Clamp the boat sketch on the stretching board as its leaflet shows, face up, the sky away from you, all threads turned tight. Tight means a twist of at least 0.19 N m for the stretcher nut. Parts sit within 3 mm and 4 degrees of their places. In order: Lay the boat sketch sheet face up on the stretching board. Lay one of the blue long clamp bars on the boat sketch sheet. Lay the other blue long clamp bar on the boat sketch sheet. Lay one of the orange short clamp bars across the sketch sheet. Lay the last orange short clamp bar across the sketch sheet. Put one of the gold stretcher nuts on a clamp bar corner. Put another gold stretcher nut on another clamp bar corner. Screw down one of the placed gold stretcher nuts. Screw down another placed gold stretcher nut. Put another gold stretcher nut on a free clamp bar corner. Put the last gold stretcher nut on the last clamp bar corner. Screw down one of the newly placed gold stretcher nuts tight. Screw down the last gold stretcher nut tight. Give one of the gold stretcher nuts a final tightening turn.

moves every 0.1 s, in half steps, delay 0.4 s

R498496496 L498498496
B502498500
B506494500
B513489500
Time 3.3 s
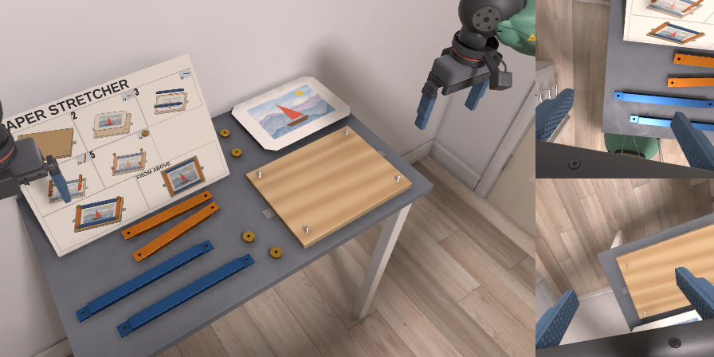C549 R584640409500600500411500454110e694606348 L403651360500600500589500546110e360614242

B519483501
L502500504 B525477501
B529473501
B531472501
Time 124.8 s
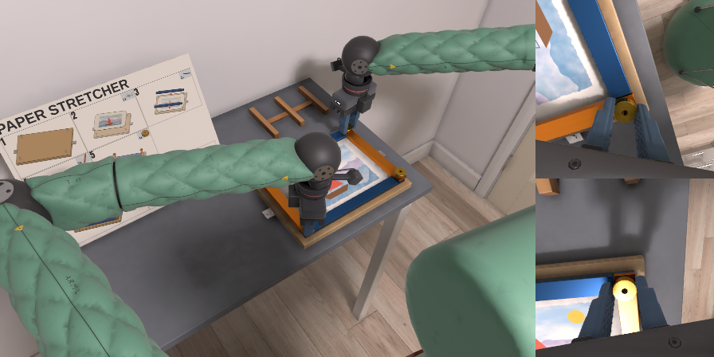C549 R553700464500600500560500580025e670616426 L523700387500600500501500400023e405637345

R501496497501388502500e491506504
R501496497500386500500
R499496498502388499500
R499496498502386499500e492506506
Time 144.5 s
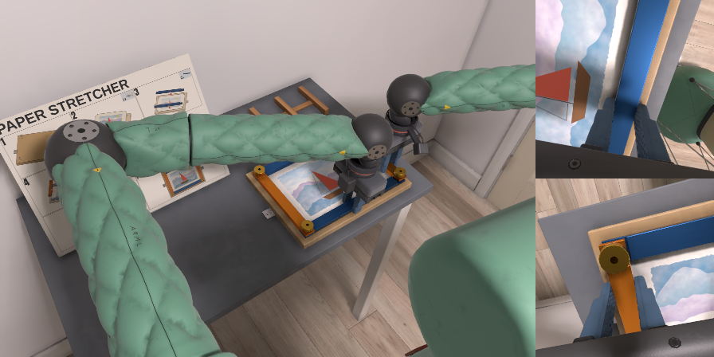C549 R574702433500600500417500445023e695622410 L549703404499600501556502417023e431626366

R499494498 L503498492
R499496498 L501498493
R499500498
R499502498 L502498495
R499502498
R499504498
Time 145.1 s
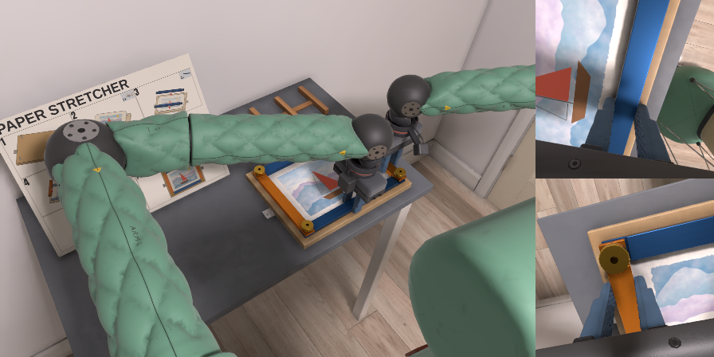C549 R574703433500600500417500444023e695622410 L549703404499600501556501417023e431626366

L500498496
hold
R499500498
hold
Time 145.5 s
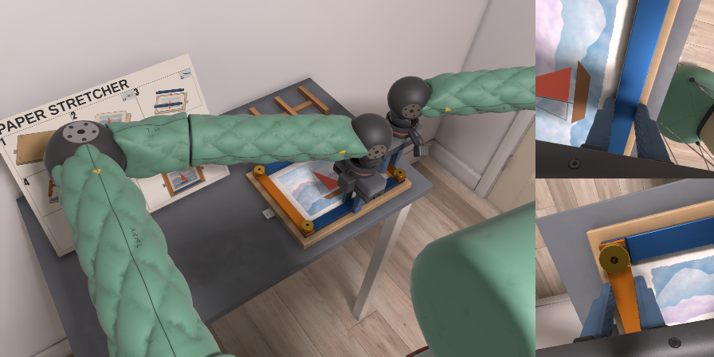C549 R574703433499600501417500445023e695623410 L549703404500600501556501417023e431627366

hold
L499498498
R500498496499500498519 L498498501
R500496496
L497498499
hold
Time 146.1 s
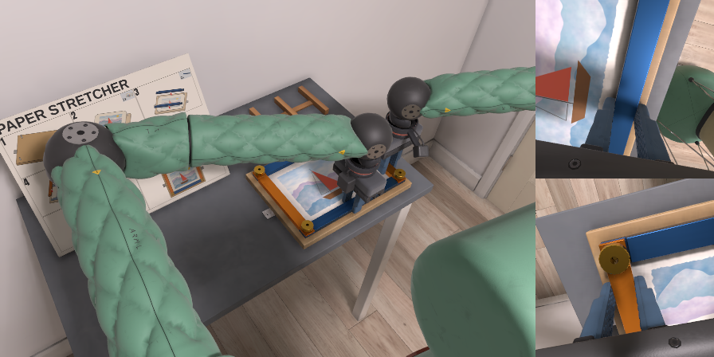C549 R574704433499600501417500444023e695623410 L549703404500600500556500417023e431627366

R499498498 L497498499500500500519
hold
L499498498
hold
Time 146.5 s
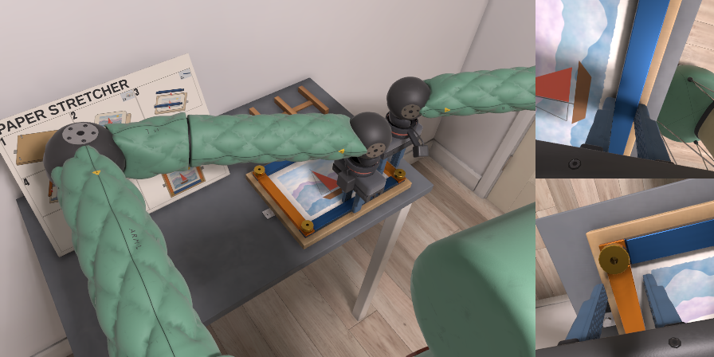C549 R574704433500600500417500445042e695623410 L549703404500600500556500417023e431627366

R500494496 L500496496
R503482492
R505472488 L498492496
R514474475500496500500 L496480496
